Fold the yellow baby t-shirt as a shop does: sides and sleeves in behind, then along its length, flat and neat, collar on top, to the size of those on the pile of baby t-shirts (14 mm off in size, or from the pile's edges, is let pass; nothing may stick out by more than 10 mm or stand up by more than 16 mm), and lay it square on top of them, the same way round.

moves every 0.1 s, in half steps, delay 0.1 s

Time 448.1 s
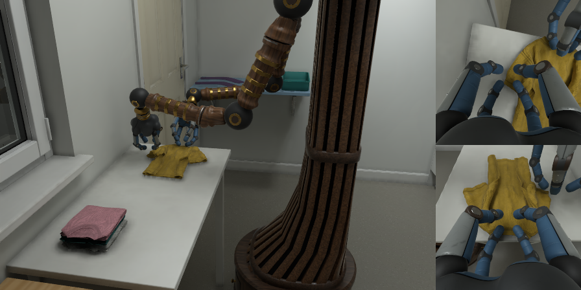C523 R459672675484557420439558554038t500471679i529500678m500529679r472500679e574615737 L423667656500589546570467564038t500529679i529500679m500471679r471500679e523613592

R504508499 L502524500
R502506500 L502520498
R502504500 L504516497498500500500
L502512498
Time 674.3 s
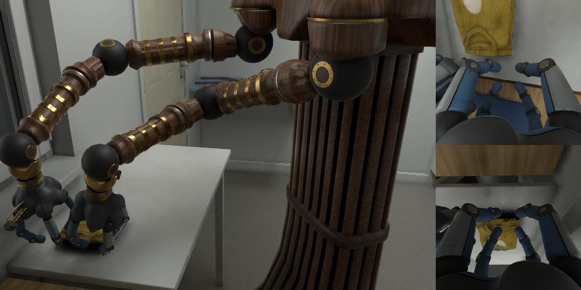C523 R389657469504597524445482581050t500466679i535500678m500535679r465500679e423549542 L420658464478593529581501558050t500535679i535500679m500465679r465500678e498581527

R504530499 L503532497
R504530501 L503532499
R504530501e505520487 L504530501
R502528501e506516489 L503526503
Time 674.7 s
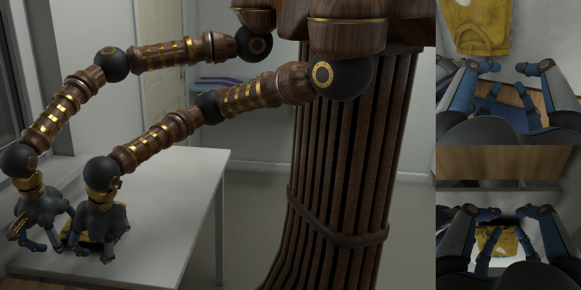C523 R389664468505597524444483581050t500466679i535500678m500535679r465500679e423554540 L420666464478593529581501558050t500535679i535500679m500465679r465500678e499585526

R501522503 L503522503
R503516503 L503516503
R505512504 L504512506
R504508506 L504508508e500500500
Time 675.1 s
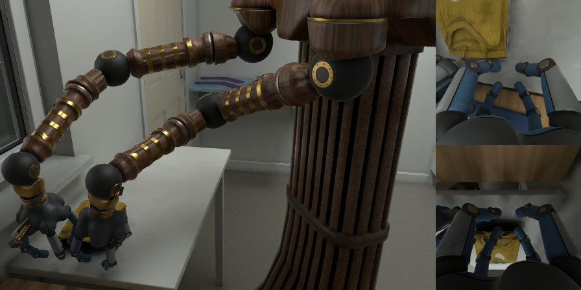C523 R389669469505597524444483581050t500466679i535500678m500535679r465500679e424557540 L420670465478593529581502558050t500535679i535500679m500465679r465500678e500587526

R506504508 L504506508e497496501
R504500508 L504502506
R504500508 L504498506
R504498506 L504496506
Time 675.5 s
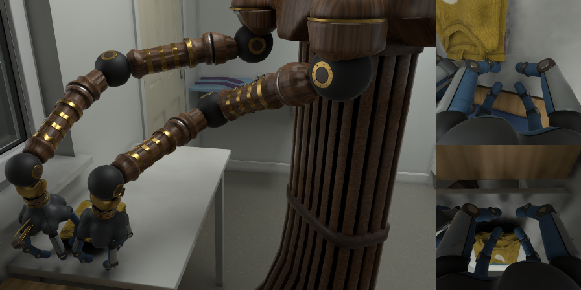C523 R389670471505597524444483581050t500466679i535500678m500535679r465500679e424558541 L421672466478593529581502558050t500535679i535500679m500465679r465500678e501587527

R504498506 L504498506
R504498506 L502498505
R504498506 L503498503
R504498506 L503498503
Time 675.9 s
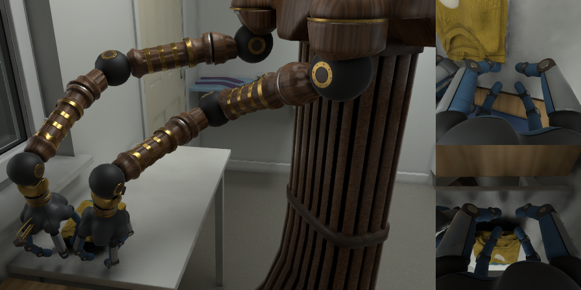C523 R390670472505597524444483581050t500466679i535500678m500535679r465500679e423557543 L421672468478593529581502558050t500535679i535500679m500465679r465500678e501586528

R502498505 L504498506
R502496505 L504498506
R504496506 L502498505
R504496506 L503498503
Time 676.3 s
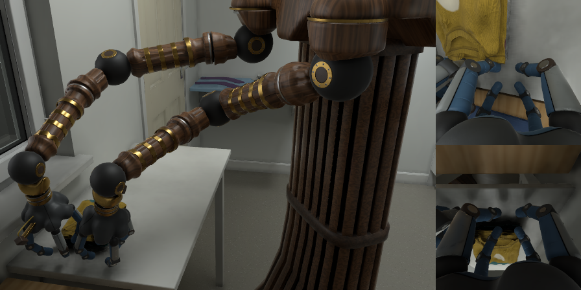C523 R390670474505597524444483581050t500466679i535500678m500535679r465500679e423557544 L421672469478593528581502558050t500535679i535500679m500465679r465500678e502586528

R502496505 L503498503
R502496505 L503496503
L502496505
R504498501
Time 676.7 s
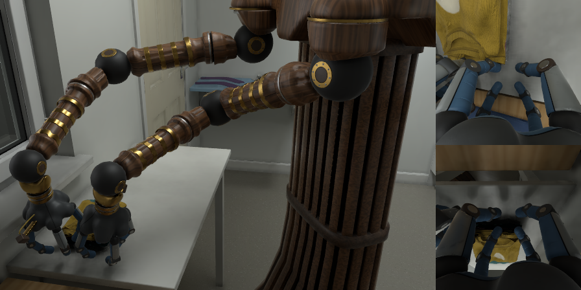C523 R390670475505597524444483581050t500466679i535500678m500535679r465500679e423557546 L421671470478593529581502558050t500535679i535500679m500465679r465500678e503586529

hold
hold
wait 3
R504496501 L504498501
hold
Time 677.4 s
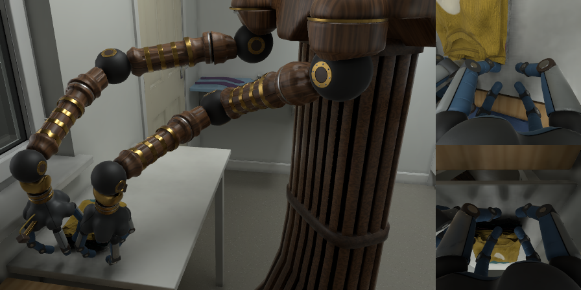C523 R390670475505597524444483581050t500466679i535500678m500535679r465500679e423557546 L421671470478593529581502558050t500535679i535500679m500465679r465500678e503586529

hold
hold
hold
hold
L503498499
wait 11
R502496494t500499500 L502496494t500501500
R501492490 L499494489
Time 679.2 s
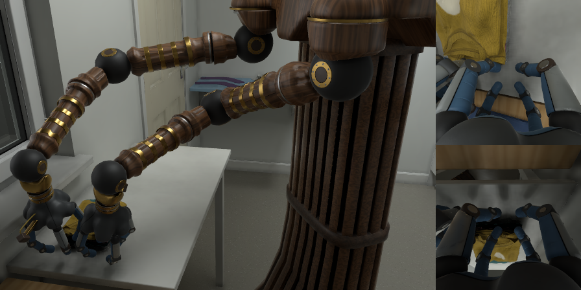C523 R390669475505597524444483581050t500466679i535500678m500535679r465500679e422556546 L422671471478593529581502558050t500535679i535500679m500465679r465500678e503586530

R501490490 L500490487
R501486492t500497500i503500500m500503499r497500500 L501486492t500503500i503500500m500497500r497500500
R502478494e501488496 L503478497
R503470499i503500500m500503500r497500500e499482497 L504470501m500497500r497500500
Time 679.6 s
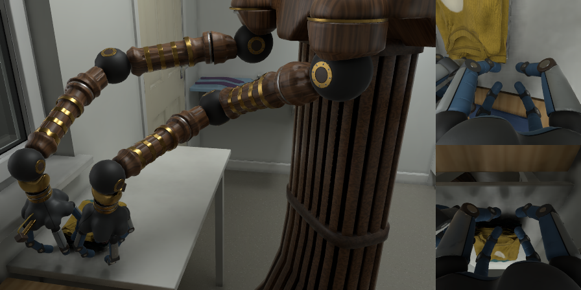C523 R390668474505597524444483581052t500464679i535500678m500536679r465500679e423556545 L421669469478593529581502558052t500536679i536500679m500465679r465500678e502586529

R504464501t500497500i504500500m500504500r496500500e499480504 L504464501t500503500i504500500m500496500r496500500
R506462502t500497500e498482506 L502460501
R506464502t500495500i505500500m500505500r495500500 L501464503t500505500i505500500m500495500r495500500
R507470505t500497500i503500500m500503500r497500500 L503474503t500503500i503500500m500497500r497500500
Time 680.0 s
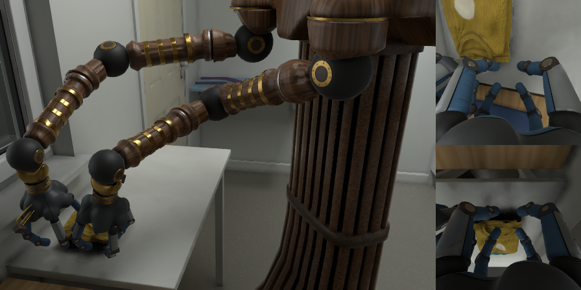C523 R390660474504597524444483581060t500460679i540500678m500540678r460500679e422550547 L421662469477593528581502558060t500540679i540500679m500460679r460500678e502582530

R506478508498502495500t500495500i506500500m500505500r494500500 L506484508497500501500t500505500i506500500m500494500r494500500
R507484511494504492500t500497500i503500500m500503500r497500500 L506492513t500502500i503500500m500497500r497500500
R511488518493502489500t500495500i506500500m500506500r494500500 L509496518496500501500t500505500i506500500m500494500r494500500
R511490523493502489500t500497500i503500500m500503500r497500500 L512496521496500501500t500503500i503500500m500497500r497500500
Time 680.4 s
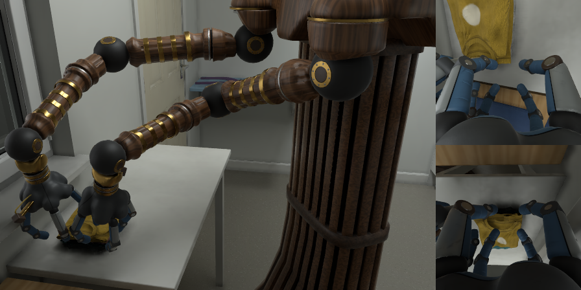C523 R391656475508597522445486582070t500455679i545500678m500545679r455500679e421548551 L422658471477593527581503558071t500545679i545500679m500455679r455500678e504581532

R514490526493502489500t500494500i506500500m500506500r494500500 L512496525496500501500t500506500i506500500m500494500r494500500
R515490529493502491500t500497500i503500500m500503500r497500500 L514496528t500503500i502500500m500498500r497500500e521492518
R515492529493502491500t500494500i506500500m500506500r494500500 L514496528497500501500t500506500i506500500m500494500r494500500e523492519
R515494529493502489500t500498500i503500500m500503500r497500500 L514498528496500501500
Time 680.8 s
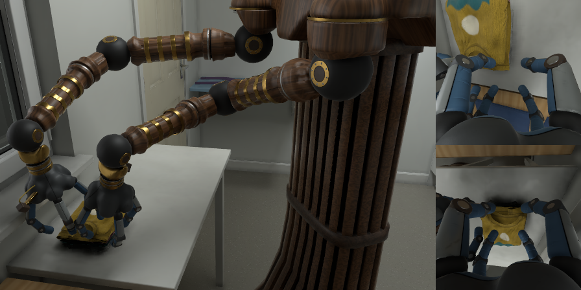C523 R394654481515598516445495583082t500449679i550500679m500550679r450500679e420549561 L424658476477594524581505558081t500551679i550500679m500450679r450500679e510580537

R514494526493504489500t500494500i506500500m500506500r494500500 L512498525496500501500
R511494523493504489500t500498500i503500500m500503500r497500500e500506525 L512498521497500501500
R509496516493502489500t500495500i505500500m500505500r495500500e500508517 L509498516497500501500
R505496510495502490500t500497500e503516516 L507500509496500501500
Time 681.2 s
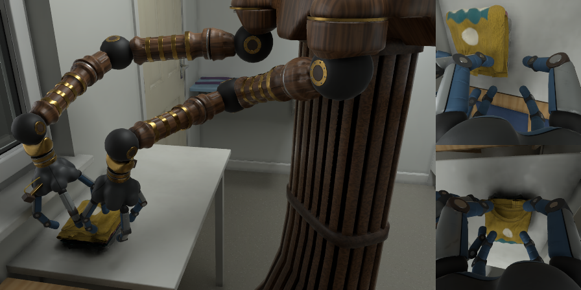C523 R397653487523597510447504585092t500444679i556500679m500556679r444500679e421549570 L426658482476595522581507558090t500555679i555500679m500445679r446500679e516580541

R504500506e503516510 L505502504
R501504503e502510501 L502504501
R503508499500500500500e500508494 L501508498
R503512497 L503514497
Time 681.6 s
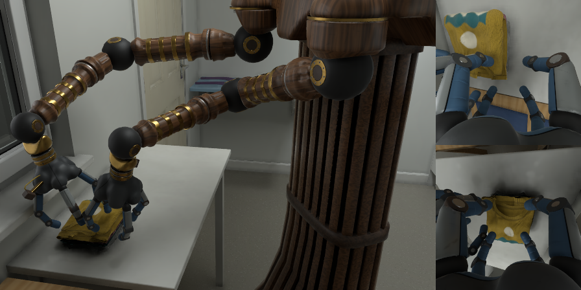C523 R397653489528596507448509585098t500441679i559500679m500559679r441500679e421551572 L427658484476595520581508558090t500555679i555500679m500445679r446500679e518580542

R503516499 L503516499
R503518499 L502518501
R503524499 L503524499
R503526499 L503526499
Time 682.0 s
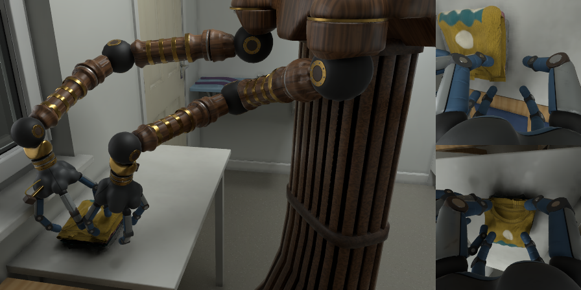C523 R397657488528596507448509585098t500441679i559500679m500559679r441500679e421554571 L427662484476595520581508558090t500555679i555500679m500445679r446500679e519582541

R503526499 L503528499
R503526499t500502500i498500500m500498500r502500500 L503526499t500499500
R503518499t500504499i495500499m500494499r506500499 L503514499t500496499i495500499m500505499r505500499
R500506500t500502500i498500500m500498500r502500500 L501502498502500501500t500498500i498500500m500502500r502500500
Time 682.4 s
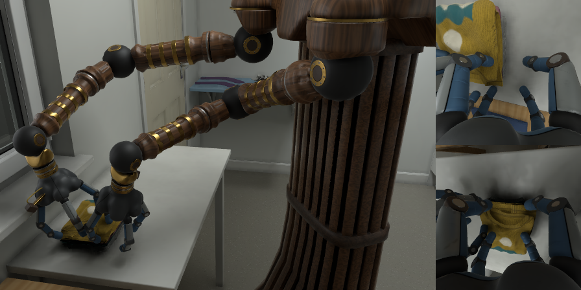C523 R397663488528596507448509585098t500441679i559500679m500559679r441500679e421558570 L427668484476595520581508558090t500555679i555500679m500445679r446500679e519585540

R498498499502500501500t500502500i498500500m500498500r503500500 Lt500498500i497500500m500503500r503500500
R499498497t500506499i492500498m500492498r508500498 L501498498t500494498i491500498m500508498r508500498
R499498497t500504500i496500500m500497500r503500500 L498498499502500501500t500499500i500501500m500500501r499500500e487492495
R498500499502500501500t500503500i496500500m501496500r505500500 Lt500496499i495500499m500505499r505500499
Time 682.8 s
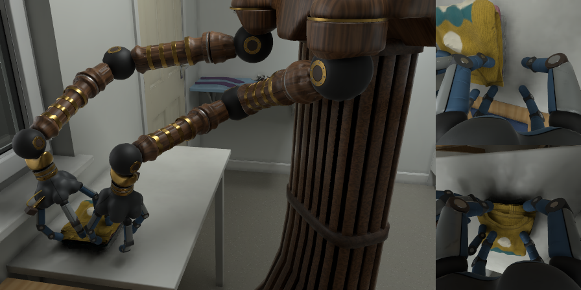C523 R397664488528596508448508585088t500446678i554500678m499554678r447500678e421558569 L426669484476595521581508558081t500550678i550500678m500450678r450500678e519586540

Rt500500501i501500501m501501501r500500501 L500498500503500499500t500501501i500500501m500500501r499500501
R501500498503500499500i499500500m500499500r501500500 L501498498t500500501i499500500m500502499r501500500
R498498499t500506499i492500499m500492499r508500498 L499498497t500495499i492500498m500508498r507500498
R498498499t500504500i497500501m500496501r504500500 L499498497502500501500t500496501i497500501m500503501r503500501
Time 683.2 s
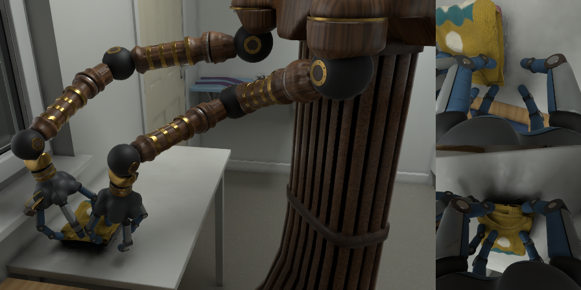C523 R396664488528595509448507585084t500448679i551500678m500551678r450500678e421559568 L426669484476595522581507558078t500549678i548500678m500452678r452500678e517584539

R501498498502500501500t500504500i497500501m500497501 Lt500497500
R501500498i498500500m500498500r501500500 L500496500502500501500t500499500i499500501m500501501r500500501
R499500497502500501500t500507498i490500497m500490497r510500497 L498498499503500499500t500493498i490500497m500510497r510500497
R499500497503500499500t500504500i496500500m500495500r503500500 L499498497503500499500t500496500i497500500m500503500r504500500
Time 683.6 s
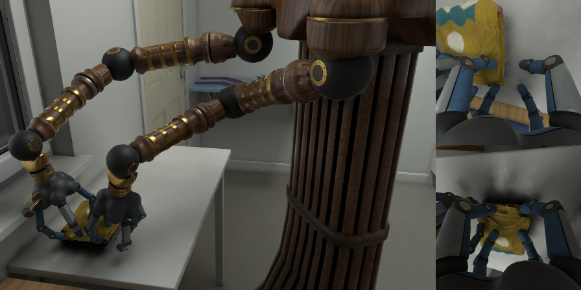C523 R395664488528595510448506585074t500453678i547500679m500547679r454500678e421559567 L425668484476594523581506558070t500545678i544500679m500456679r455500679e516584539

R499500497t500503501i498500501r501500502 L499498497t500499500i497500500m500503500r502500500
R499498497502500501500t500500501i499500500m500499500r500500501 L501498498502500501500t500501502i501500502m500498502r498500502
R500498500504500501500t500506498i490500497m500490497r509500497 L500498500504500501500t500500501i499500500m500501500r501500500
R500498500t500504500i497500500m501496500r503500500 Lt500494498i492500497m500508497r508500497
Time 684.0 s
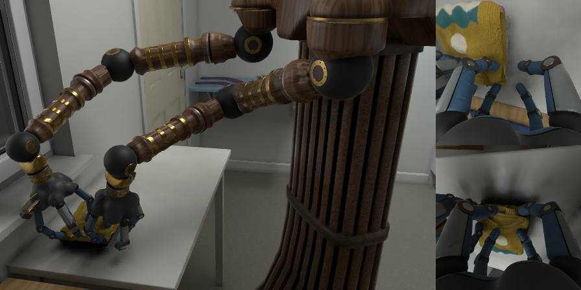C523 R394665488529595512448505585064t500457679i542500678m499542678r458500679e422559565 L424668483477594525581505558062t500541678i540500678m500460678r460500678e515584538

R498500499503500499500t500503501i499500502r502500502 L499498497503500499500t500496500i497500500m500503500r503500500
R499500497503500499500t500499501i502500501r498500501 L499498497503500499500t500497499i496500499m500504499r503500499
Rt500505498i492500498m500492498r508500497 Lt500501501i502500502m500498502r497500502
R503498499t500502500i498500500m500499500r503500500 Lt500498499i497500499m500503499r502500499
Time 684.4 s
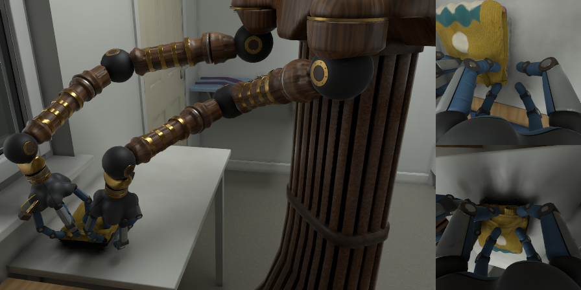C523 R394665488529595514448504585056t500461679i538500678m500538678r462500679e422559563 L424668483477594526581503558054t500537678i536500678m500464678r464500677e513583537

Rt500505499i493500498m500494498r507500498 Lt500493497i490500496m500510496r509500497
Rt500498502i503500502m500504502r496500502 Lt500500501i499500500m500501500r500500501
Rt500498501 Lt500498500i496500499m500504499r503500499
Lt500504502i507500503m500493503r495500503
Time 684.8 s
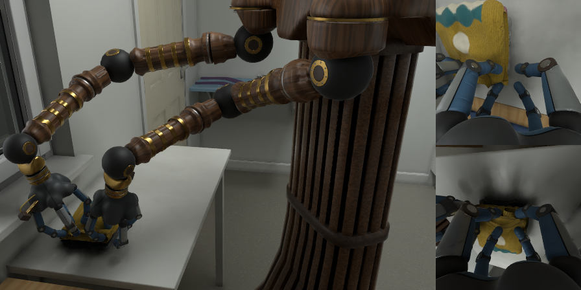C523 R394665488529595514448504585048t500465678i533500677m500533677r467500677e422559563 L424668483477594527581503558044t500533677i531500676m500469676r468500676e513583537

Rt500499500 L503498499r496500502
Ri501500500m500501500 Lm500495502
hold
hold
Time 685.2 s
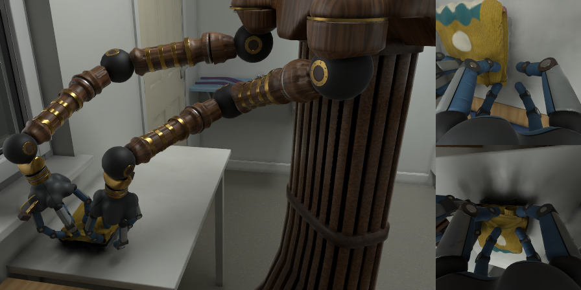C523 R394665488529595514448504585055t500463679i537500679m500537679r463500679e422559563 L424668483477594527581503558054t500537679i537500679m500463679r463500679e513583537

R503494497t500499500i502500500m500502500r499500500e498496487 L503494499t500502500i502500500m500498500r498500500
R503490497 L501490496
R501484496t500499500r499500500 L501486496
R501480498t500497500i502500500m500502500r497500500 L501482496t500502500i503500500m500497500r498500500
